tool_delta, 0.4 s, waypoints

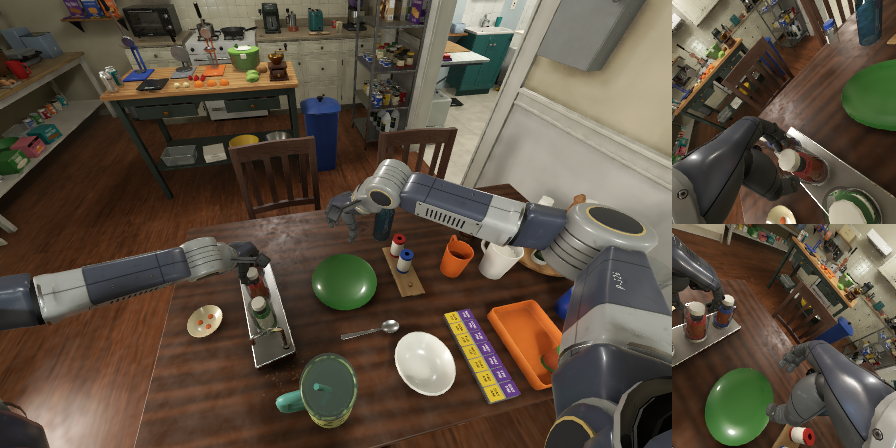R 17 488 459, 0 100 0, -58 0 81, 57, tips 15 11 124, 24 83 126, 6 83 125, -10 40 66, -22 39 60. L -233 598 406, -1 100 -1, -2 -1 -100, 45, tips 15 -17 124, 24 -76 126, 6 -77 126, -10 -41 63, -21 -39 56. Base. Camera 777, 0 71 70, 100 0 0

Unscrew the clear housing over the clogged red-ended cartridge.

R500500500500500500500t500500500i500501500m500500500r500500500l500500500 L500499499501501554501t500500500i501499500m500500500r500500502l500499502 B500500500
